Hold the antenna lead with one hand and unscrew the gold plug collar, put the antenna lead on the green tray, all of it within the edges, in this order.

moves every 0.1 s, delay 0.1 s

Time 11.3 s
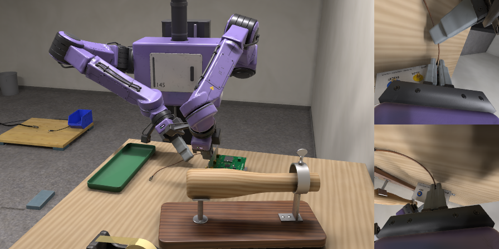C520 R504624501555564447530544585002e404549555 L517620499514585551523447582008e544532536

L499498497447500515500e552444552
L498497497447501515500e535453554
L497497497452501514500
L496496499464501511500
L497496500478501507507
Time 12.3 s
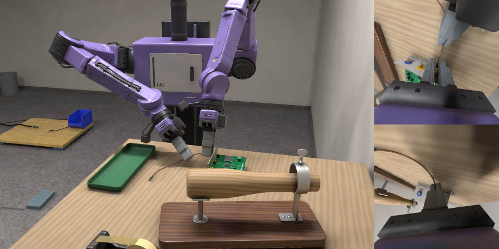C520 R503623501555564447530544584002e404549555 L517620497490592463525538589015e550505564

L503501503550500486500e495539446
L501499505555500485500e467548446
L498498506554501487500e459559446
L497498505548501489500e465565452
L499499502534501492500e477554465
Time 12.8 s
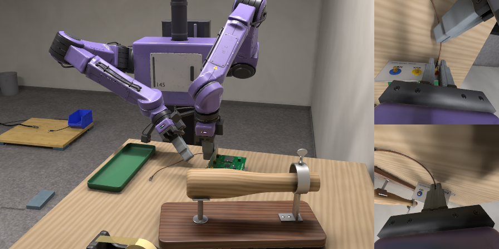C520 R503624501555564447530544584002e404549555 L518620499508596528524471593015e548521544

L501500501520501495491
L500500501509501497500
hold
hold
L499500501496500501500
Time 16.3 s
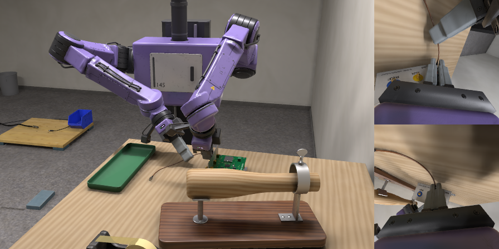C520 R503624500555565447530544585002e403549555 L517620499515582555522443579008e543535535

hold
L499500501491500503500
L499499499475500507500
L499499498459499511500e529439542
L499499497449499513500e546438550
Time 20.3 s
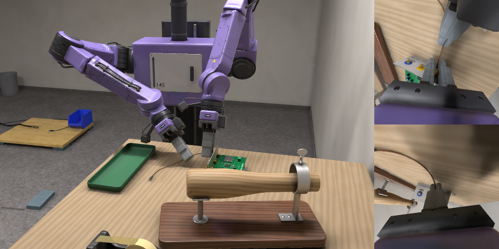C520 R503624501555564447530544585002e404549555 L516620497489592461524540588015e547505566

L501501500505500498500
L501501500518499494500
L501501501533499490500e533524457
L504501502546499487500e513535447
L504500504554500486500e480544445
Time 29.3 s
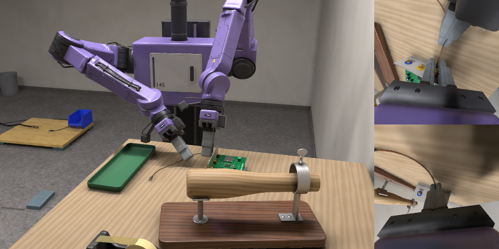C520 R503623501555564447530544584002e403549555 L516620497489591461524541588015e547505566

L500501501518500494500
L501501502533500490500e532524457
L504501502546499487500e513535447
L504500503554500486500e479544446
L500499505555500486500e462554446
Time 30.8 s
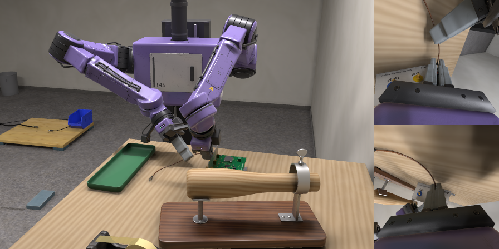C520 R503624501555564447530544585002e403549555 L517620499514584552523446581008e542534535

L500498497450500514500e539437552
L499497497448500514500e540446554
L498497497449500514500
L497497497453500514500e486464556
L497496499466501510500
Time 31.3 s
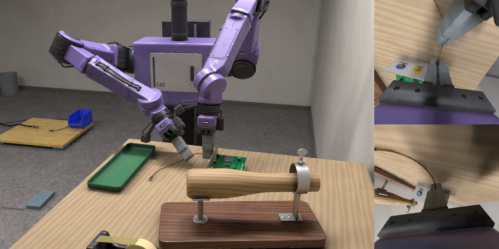C520 R504623501555564447530544584002e403549555 L517621498496598482526518595008e553511555

hold
L498497501494500502500
hold
L499498501
hold
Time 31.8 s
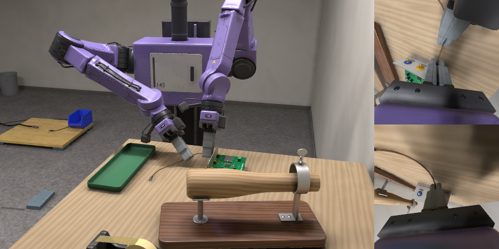C520 R503624501555565447530544585002e403549555 L517621497489591461524541588008e546505566

hold
L499498501500500500507
hold
hold
hold
L501501500506500498500
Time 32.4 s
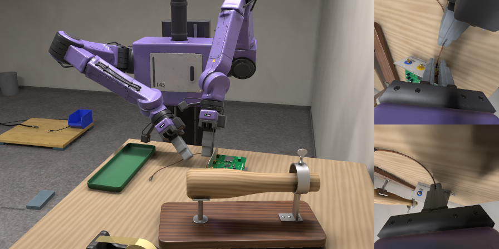C520 R503623501555564447530544584002e403549555 L516620498489591461524541588015e546505566

L501501501520500494500
L501501502534499490500
L503501502546499487500e514535447
L503500503552500486500e484545445
R499500500 L500498505554501487500
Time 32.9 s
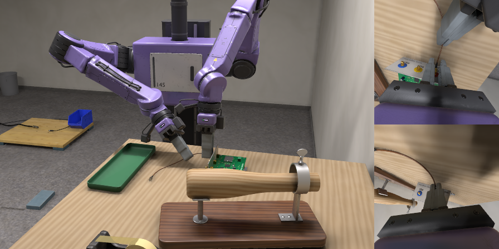C520 R503623501555564447530544584002e403549555 L517621498499599490525510596015e554511555

L498497505552501488500
L499498504541501490500
L501500502527501493491
L501500501514501496500
hold
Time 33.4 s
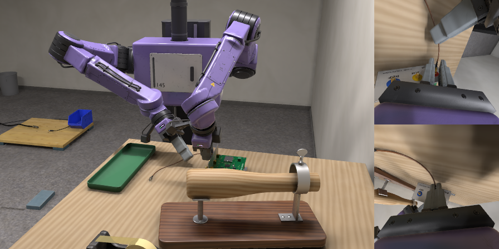C520 R503624501555565447530544585002e403549555 L517620499514584552522446581014e544533536

hold
hold
L499499501489500503500
L498499499473500507500
L499499498458499511500e531437543
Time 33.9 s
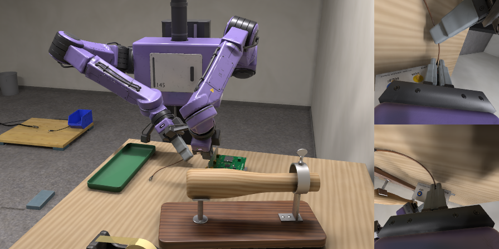C520 R503624501555564447530544585002e403549555 L517620499515582555522443579008e543535535

L499498497449500514500e547438550
L499497497446500515500e548447553
L497497497449501515500
L497496498456501514500
L497496500470501510500
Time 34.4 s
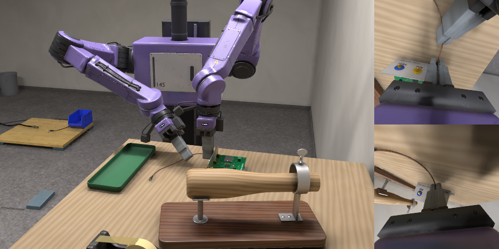C520 R503623501555564447530544584002e403549555 L517621498498599488526512596008e557511554

L497497501483500506507
L498497501
hold
L501500500499500500500
L501501500504500498500
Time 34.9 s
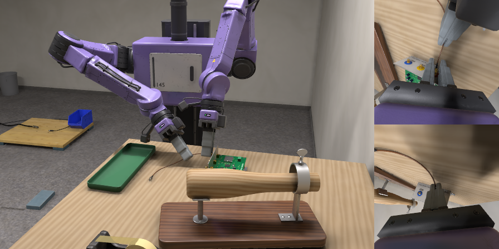C520 R503623501555564447530544584002e403549555 L516620498489591461524540588015e548505565

L500501501518500494500e525512476
L501501502533500490500
L503501503546500487500e514536447
L504500504554500486500e481544445
L500499505555500486500e458553447
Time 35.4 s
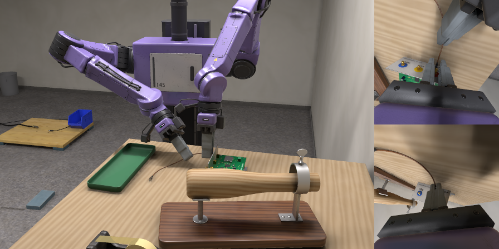C520 R503623501555564447530544584002e403549555 L517621498498599489526511596015e555511555

L496497505552501487500e456563449
L497498504541501490500
L499499502527501493491
L501500501514501496500
hold
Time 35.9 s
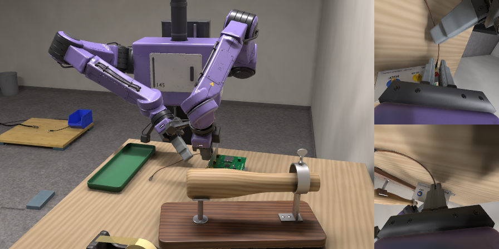C520 R503624501555564447530544585002e403549555 L517620499514584552522446581011e542533536

hold
L500500501500500500500
L499500501489499503500
L499499499474499508500
L498499498459500512500
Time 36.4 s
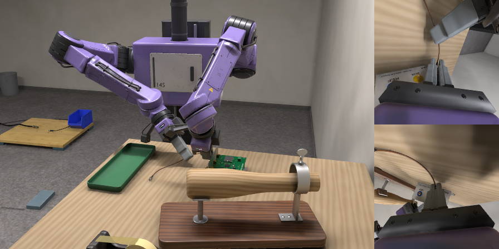C520 R503624501555564447530544585002e403549555 L517620499515583554522444580008e542534535

L499498497450500514500e526433558
L499497497447500514500e531443559
L499497497449500514500
L498497498455500513500
L498497499468500510500
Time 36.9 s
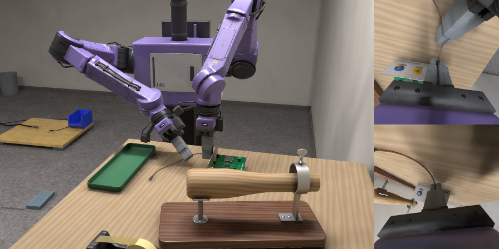C520 R503623501555564447530544584002e403549555 L517621498498599490526510596008e551510556

L498497500482500506507
L499497501492500502500
hold
hold
L500501500505500499500
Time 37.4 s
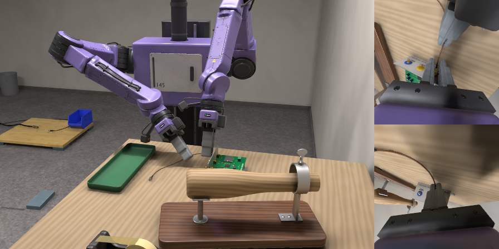C520 R503623501555564447530544584002e403549555 L516620497489591460524541588015e544505567

L500502501519500495500e527510474
L501501502533500491500
L503501502545500487500
L504500503552500485500e493544442
L502499504553500485500e472555443
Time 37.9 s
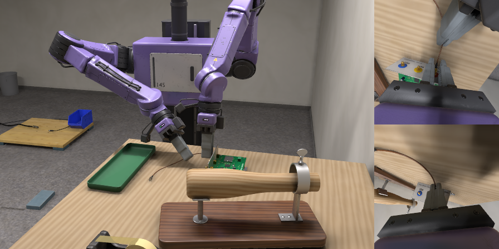C520 R503623501555564447530544584002e403549555 L517621498497599489526511596015e552510556

L499497505552501486500
L498498504542501490500
L500499502528501493491
L501500501515501496500
hold
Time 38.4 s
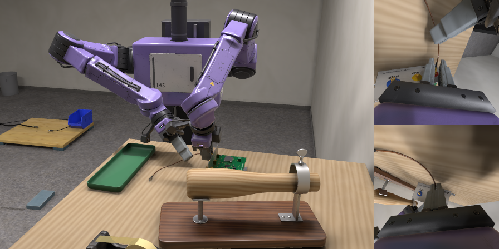C520 R503624501555564447530544585002e403549555 L517620499514584552522446581008e543532536

hold
hold
L500500501490500503500
L499499499475499507500
L498499498460499511500
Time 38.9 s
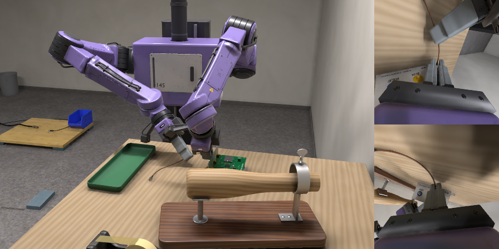C520 R503624501555564447530544585002e403549555 L517620499515582555522443579008e542534535

L499498497451500513500e530434554
L499497497448500514500e535443556
L499497497449500514500e526455553
R500501499 L498497497453500513500e499465552
L498497499465501511500
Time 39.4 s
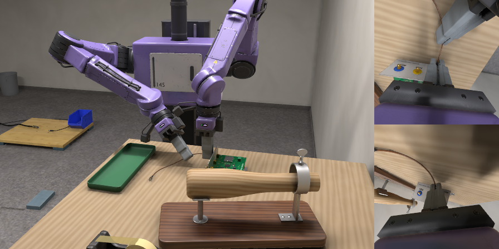C520 R503623501555564447530544584002e403549555 L517621498499600491526509596008e552511555

L498496500480501507500
L498497501
hold
hold
hold
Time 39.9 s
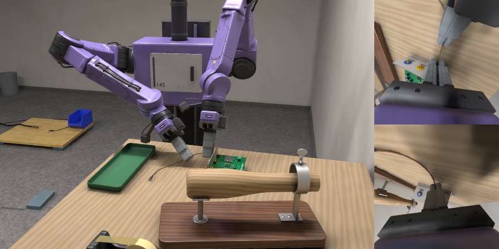C520 R503624501555565447530544585002e403549555 L517621497489591461524541588008e546505566

L499498502500500500507
hold
L499498502
hold
L500500499504499499500
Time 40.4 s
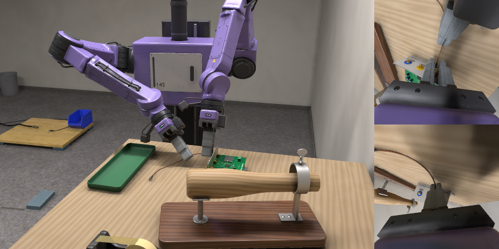C520 R503623501555564447530544584002e403549555 L516620498489591461524541588015e547505566

L500501500517499495500
L501501502531500491500
L503501502544500487500e517534448
L504500503551500486500e488543446
L501499504554501486500e467552446
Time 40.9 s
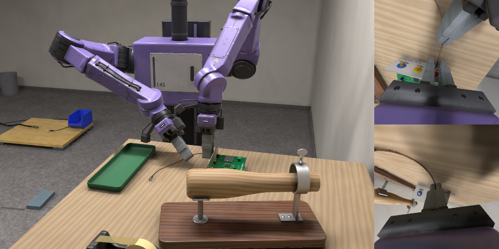C520 R503624501555565447530544584002e403549555 L517621498500600494525506597015e555510556

L497498506552501487500e464563446
L498498504543501489500
L500499502530501492500
L501500501517501496491
hold
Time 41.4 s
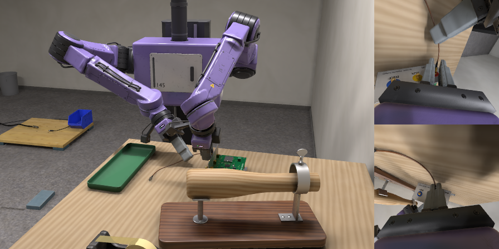C520 R503624501555565447530544585002e403549555 L517620499514583553522445580015e544532536

hold
hold
L499500501492500502500
L499499500477500506500
L499499498461499510500e528440540
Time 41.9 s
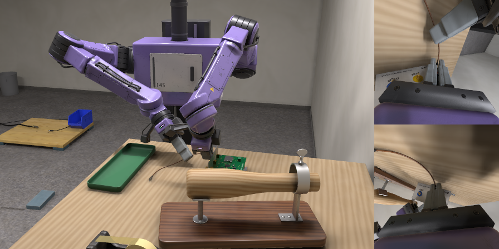C520 R503624501555564447530544585002e403549555 L517620499514584553522445581008e543535535

L499498497450499513500e545437549
L499497497446500515500e549445553
L498497497448501515500
L497497498454501514500
L497496500467501510500
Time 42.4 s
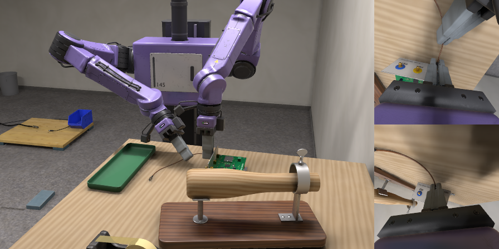C520 R503624501555564447530544584002e403549555 L517621498497599484526516595008e557512553

L497496501480500506507
L498497501491500503500
hold
hold
L501501500503500499500
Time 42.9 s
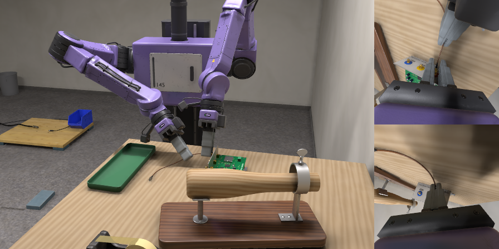C520 R503623501555564447530544584002e403549555 L516620498489591461524541588015e547505566

L500501501515500495500e523509479
L501501502530500491500
L503501503544499488500e518533449
L504501503553500486500e486542446
L500499504555500486500e463552446
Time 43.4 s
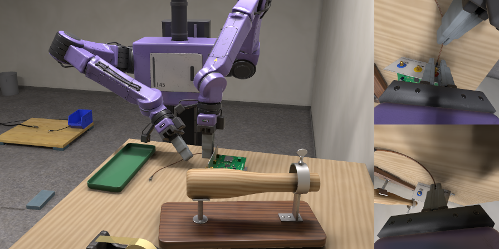C520 R503624501555565447530544584002e403549555 L517621498500600493525507597015e555510556

L497497505553501487500
L497497504544501489500
L500499503530502493500
L501500501517501496491
hold
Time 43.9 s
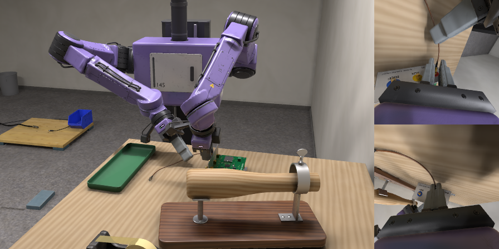C520 R503624501555565447530544585002e403549555 L517620499514583553522445580015e543532536

hold
hold
L499499501492500502500
L498499500476500506500
L498499499461500511500e522438543
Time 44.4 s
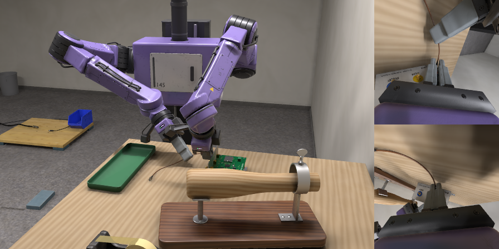C520 R503624501555564447530544585002e403549555 L517620499514584553522445581008e542535535

L499498498451500513500e536435552
L499497497448500514500e544445553
L498497497449500515500e530455554
L497497498453500514500
L497496499466500511500
